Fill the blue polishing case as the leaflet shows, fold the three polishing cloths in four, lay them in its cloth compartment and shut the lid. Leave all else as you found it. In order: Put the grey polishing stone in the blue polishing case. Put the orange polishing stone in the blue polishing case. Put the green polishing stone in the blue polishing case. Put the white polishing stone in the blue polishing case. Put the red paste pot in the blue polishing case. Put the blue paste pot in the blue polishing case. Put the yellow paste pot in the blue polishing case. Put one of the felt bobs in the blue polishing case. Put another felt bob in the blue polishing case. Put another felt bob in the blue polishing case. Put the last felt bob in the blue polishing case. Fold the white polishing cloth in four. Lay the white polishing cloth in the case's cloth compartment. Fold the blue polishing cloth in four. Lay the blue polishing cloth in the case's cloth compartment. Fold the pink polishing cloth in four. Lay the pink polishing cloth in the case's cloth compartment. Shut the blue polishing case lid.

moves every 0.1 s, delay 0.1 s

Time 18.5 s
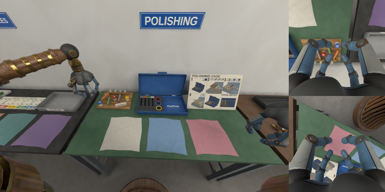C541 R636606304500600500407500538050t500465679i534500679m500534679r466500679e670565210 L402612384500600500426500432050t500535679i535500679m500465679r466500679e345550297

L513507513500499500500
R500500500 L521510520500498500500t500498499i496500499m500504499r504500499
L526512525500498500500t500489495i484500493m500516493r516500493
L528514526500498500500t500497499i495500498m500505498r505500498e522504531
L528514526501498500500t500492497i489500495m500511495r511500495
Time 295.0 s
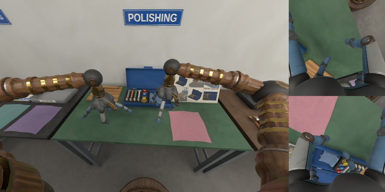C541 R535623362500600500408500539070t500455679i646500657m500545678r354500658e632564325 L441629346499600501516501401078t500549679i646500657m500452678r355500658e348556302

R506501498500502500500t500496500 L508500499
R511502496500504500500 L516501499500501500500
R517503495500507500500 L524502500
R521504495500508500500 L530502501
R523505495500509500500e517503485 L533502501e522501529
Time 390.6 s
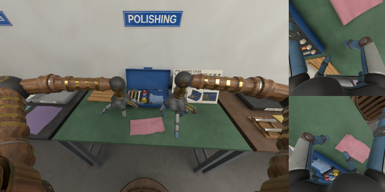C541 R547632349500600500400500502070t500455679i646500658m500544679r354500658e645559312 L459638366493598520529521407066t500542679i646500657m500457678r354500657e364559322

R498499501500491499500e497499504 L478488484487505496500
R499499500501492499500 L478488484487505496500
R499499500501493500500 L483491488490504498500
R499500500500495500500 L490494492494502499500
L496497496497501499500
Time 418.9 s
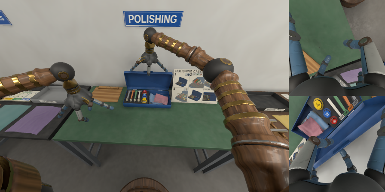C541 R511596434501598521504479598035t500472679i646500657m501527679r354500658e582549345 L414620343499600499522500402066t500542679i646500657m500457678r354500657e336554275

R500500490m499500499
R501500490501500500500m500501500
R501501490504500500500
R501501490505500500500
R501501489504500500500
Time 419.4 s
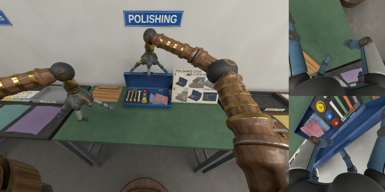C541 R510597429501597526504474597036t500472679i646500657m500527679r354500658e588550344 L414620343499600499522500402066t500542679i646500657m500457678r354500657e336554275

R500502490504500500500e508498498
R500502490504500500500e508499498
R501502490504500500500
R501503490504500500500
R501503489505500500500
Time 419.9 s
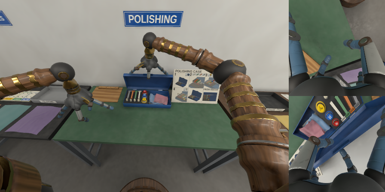C541 R510599424502594535504465594036t500472679i646500657m500527679r354500658e594550343 L414620343499600499522499402066t500542679i646500657m500457678r354500657e336554275

R501504488506500500500
R500506486507500500500
R500507484508500500500
R500507484508500500500m500501500e512502496
R501506486507500500500e510499496
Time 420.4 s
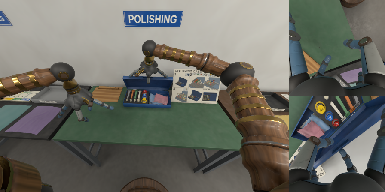C541 R510602417502588547504453588035t500472679i646500657m500527678r354500658e602551340 L414620343499600499522500402066t500542679i646500657m500457678r354500657e336554275

R501503491m500502501e504503499
Rm500501500e499503501
hold
Rt500502500
R501500498501500500500t500502499
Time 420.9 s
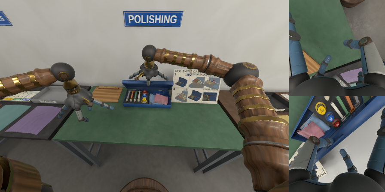C541 R510603416502587550504450587037t500471679i646500657m500528679r354500658e604551340 L414620343499600499522500402066t500542679i646500657m500457678r354500657e336554275

R501503495504500500500
R501507490506499500500
R501510485509499499500t500501500
R501512481511500499500
R501515480511500500500e508506497
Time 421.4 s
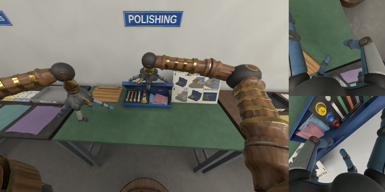C541 R509608409503578562503437578037t500472679i646500657m500528679r354500658e608554338 L414620343499600499522500402066t500542679i646500657m500457678r354500657e336554275

R500517480511500500500e506506498
R500518480510500500500
R500519481509500499500
R500520483508500499500
R500520484507500500500e499513502
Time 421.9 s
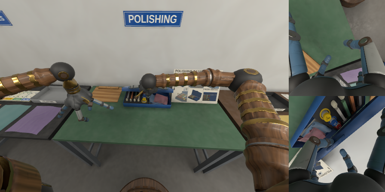C541 R509617401503567575503425567037t500472679i646500657m500528679r354500658e610559338 L414620343499600499522500402066t500542679i646500657m500457678r354500657e336554275

R500521485505500500500e499512502
R500522487504500500500t500501499e495513503
R501521490503500500500
R501519492
R501518494
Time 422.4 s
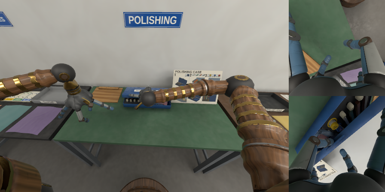C541 R509630395503561579503421561037t500472679i646500657m500528679r354500658e609568339 L414621343499600499522499402066t500542679i646500657m500457678r354500657e336555275

R501516495
R501515495e498508501 L501499499
R500513496t500502499e495505502
R500511497 Le501500502
R501509498
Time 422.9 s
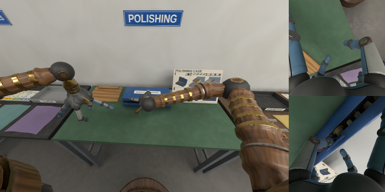C541 R509638393503561579503421561037t500472679i646500657m500528679r354500658e608571339 L414619343499600499522500402066t500542679i646500657m500457678r354500657e336554275

R501508498
R501509498t500502500
R501506499
R501505499
R501504499t500503499
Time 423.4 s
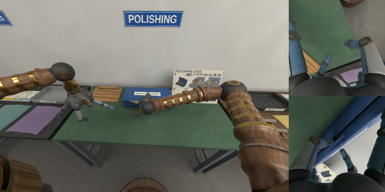C541 R509642393503561579503421561038t500471680i646500657m500528679r354500658e607574339 L414620343499600499522500402066t500542679i646500657m500457678r354500657e336554275

R501503499t500504498
R501503499
R501503499
R501502499
R501502499
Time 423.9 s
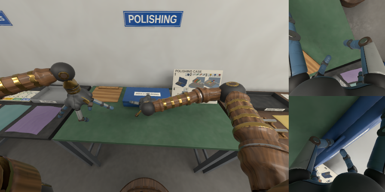C541 R509644393503561579503421561034t500475678i646500657m500528679r354500658e607575339 L414620343499600499522500402066t500542679i646500657m500457678r354500657e336554275

Rt500499500
Rt500498501
R501499498t500498501
hold
hold
hold
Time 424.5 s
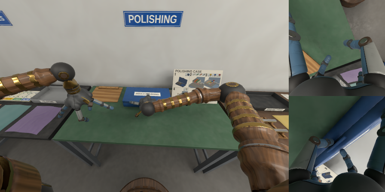C541 R509645393503561579503421561036t500473679i646500657m500528679r354500658e607576339 L414620343499600499522500402066t500542679i646500657m500457678r354500657e336554275

R501499496
R501498493
R500498489
R500498485e497500501
R500497480e496500501
R501495478e497499501
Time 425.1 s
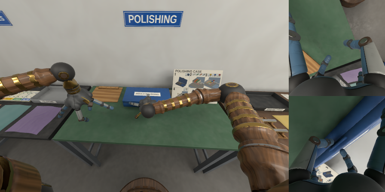C541 R508644387503561579503421561036t500473679i646500657m500528679r354500658e607576339 L414620343499600499522500402066t500542679i646500657m500457678r354500657e336554275

R504492479498500500500
R509488481495501500500t500496500m500503500
R515483478492501500500t500491500m500508500
R519481473491500500500t500486500m500513500e519485491
R524481472490499499500t500484500m500517500
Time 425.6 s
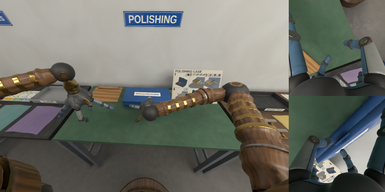C541 R513638375503568573503427568047t500466679i646500657m500533678r354500658e614572336 L414620343499600499522500402066t500542679i646500657m500457678r354500657e336554275

R528483475489497498500t500487500m500515500
R532485478489496498500t500492500e539485476
R535488480490496498500e539484473
R536489481490495498500e539484469
R536489481490495498500e538483466
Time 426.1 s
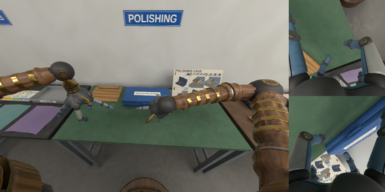C541 R529631362501580559496441580080t500450679i646500657m500550679r354500658e634563323 L414620343499600499522500402066t500542679i646500657m500457678r354500657e336554275

R536489481490495498500
R536489481490495498500
R536489481489495498500
R536489482489495498500e529486460
R536489482490496498500
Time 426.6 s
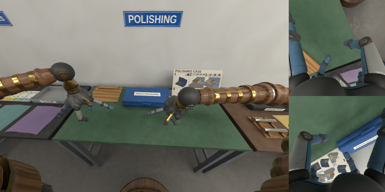C541 R548625351499590543485457589081t500450679i646500657m500550679r354500658e653555301 L414620343499600499522500402066t500542679i646500657m500457678r354500657e335554275

R536489482490496497500
R536489482490495497500
R535489482490495498500
R533490483490496498500
R529492485491496498500e511494473
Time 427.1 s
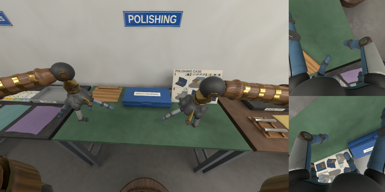C541 R567620341500597526475475593081t500450679i646500657m500550679r354500658e664552280 L414620343499600499522500402066t500542679i646500657m500457678r354500657e335554275

R522493488493497498500e507494481
R516495491495498498500e504495488
R508497495
hold
hold
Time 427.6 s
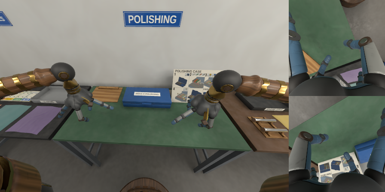C541 R576617336501598517470484594081t500450679i646500657m500550679r354500658e666550273 L414620343499600499522500402066t500542679i646500657m500457678r354500657e335554276

hold
hold
hold
hold
hold
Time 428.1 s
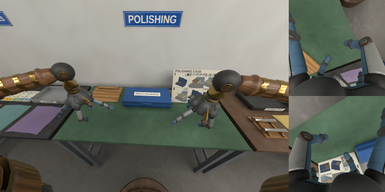C541 R576617336501599517470484594081t500450679i646500657m500550679r354500658e666550273 L414620343499600499522500402066t500542679i646500657m500457678r354500657e335554275

hold
hold
hold
hold
